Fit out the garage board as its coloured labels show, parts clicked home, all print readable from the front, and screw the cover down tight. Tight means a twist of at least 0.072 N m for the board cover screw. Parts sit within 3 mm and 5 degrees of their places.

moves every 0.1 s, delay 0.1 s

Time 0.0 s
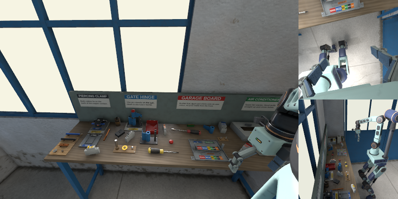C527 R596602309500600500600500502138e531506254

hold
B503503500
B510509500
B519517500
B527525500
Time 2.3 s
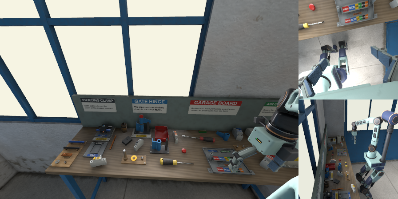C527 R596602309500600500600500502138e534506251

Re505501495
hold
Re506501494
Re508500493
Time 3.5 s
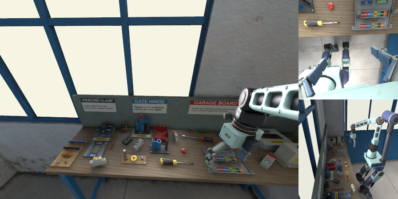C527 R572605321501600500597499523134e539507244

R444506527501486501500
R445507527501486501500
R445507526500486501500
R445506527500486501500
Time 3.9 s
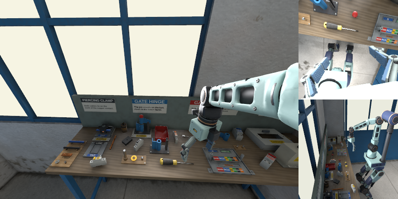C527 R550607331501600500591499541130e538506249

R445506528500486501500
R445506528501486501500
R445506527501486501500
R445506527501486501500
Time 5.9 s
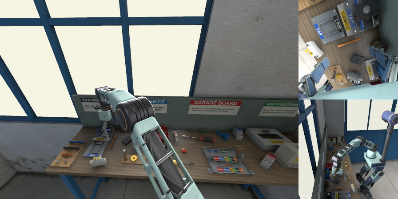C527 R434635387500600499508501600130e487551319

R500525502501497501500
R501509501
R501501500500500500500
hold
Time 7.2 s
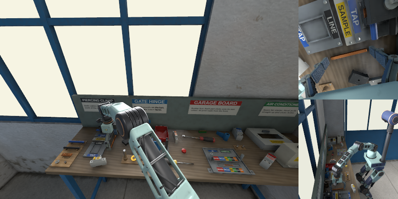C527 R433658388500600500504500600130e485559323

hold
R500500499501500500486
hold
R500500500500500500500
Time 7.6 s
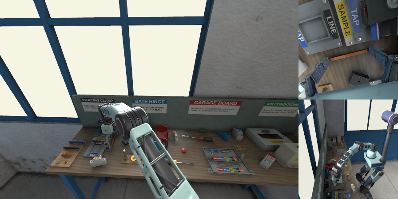C527 R433658388500600501504499600123e485558322

hold
hold
hold
R500484500
R500466500
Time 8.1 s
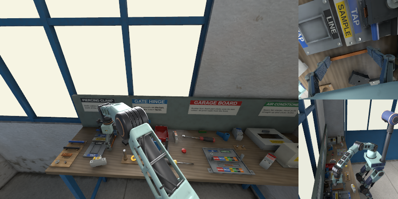C527 R433658388500600500505500600119e485558323

R500448500500501500500
R503441499500503500500
R514440496500507500500
R528446493499512500500
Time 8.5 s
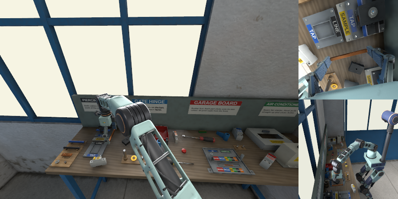C528 R434635388500600501508499600119e490547318

R544462490499514500500
R555477488499514500500
R562489486499513500500
R562497485499513500500e528469476
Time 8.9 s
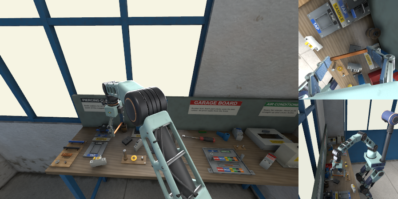C527 R451621384499600501525499597119e500533311

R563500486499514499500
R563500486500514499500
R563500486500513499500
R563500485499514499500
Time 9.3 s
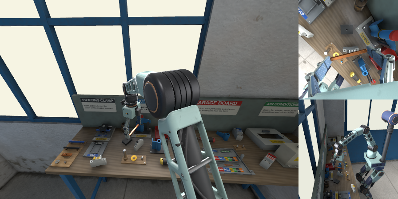C527 R482620377499600501547499588119e515518298

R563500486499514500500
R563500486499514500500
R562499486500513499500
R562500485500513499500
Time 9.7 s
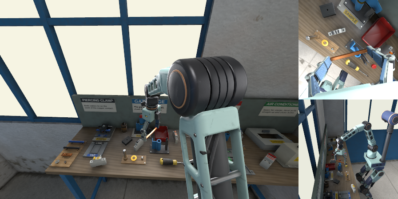C527 R509620371499600500564500577119e525513290

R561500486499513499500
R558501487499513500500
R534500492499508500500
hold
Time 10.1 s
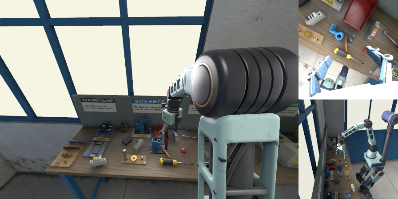C527 R533620366499600500576501564116e530511286

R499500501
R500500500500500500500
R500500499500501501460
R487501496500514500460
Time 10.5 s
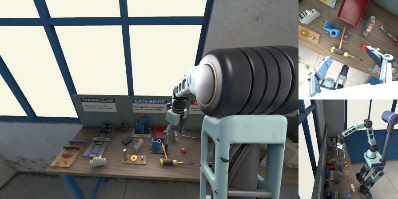C527 R536620365499600500578501562116e531511285

R472505492500529499460
R473518492500535499460
R484534495500533499460
R493545498499521500460
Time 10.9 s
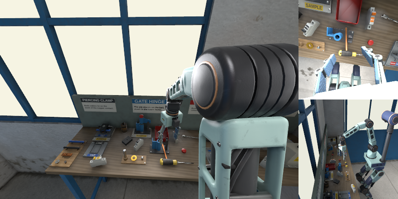C527 R527623363500600500595500532082e528510285

R497548499500508500460
R500533500500501500466
R500515500
R500503500
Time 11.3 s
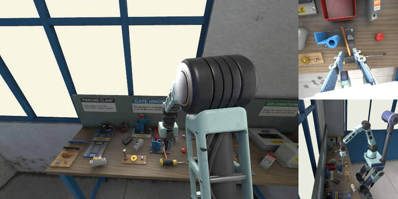C528 R525642362500600499599500513020e525515294

hold
hold
R500513501501500500500
R501524501
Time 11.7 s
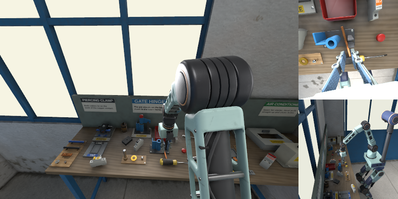C527 R525643362500600500599500513020e525515296

R501524501
R500517500
R500509500
R500503500
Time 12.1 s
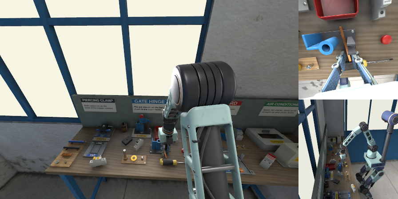C527 R525651362500600500599500513020e524518300

hold
R500499500500500500480
R500500500
hold
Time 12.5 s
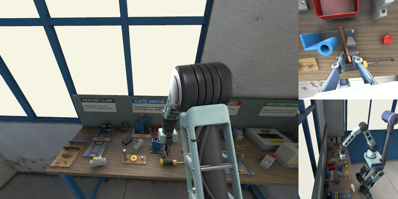C527 R526652362500600500599500513017e524518301

hold
hold
hold
hold
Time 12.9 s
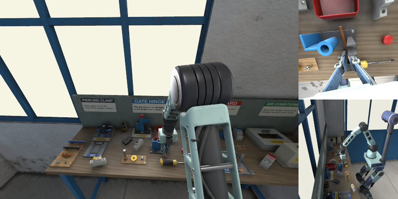C527 R526652362500600500599500513008e524518301

hold
R499495501
R498490502
R497480502
R496470500
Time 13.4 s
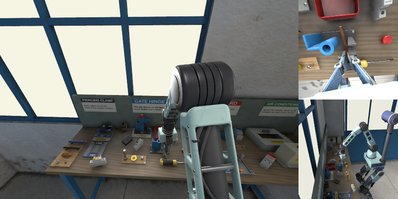C527 R525650362500600500599500513007e524518300

R497458500
R500451500500501500500
R505446498500505500500
R512447497500511500500
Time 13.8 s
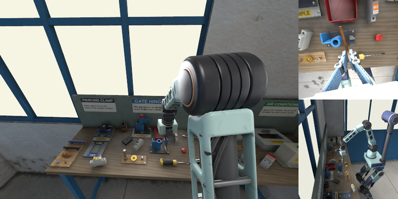C527 R524633363500600501599500513007e526512289

R531464492499519501500
R550485488499527501500
R560497486500530500500
R561500485500530500500
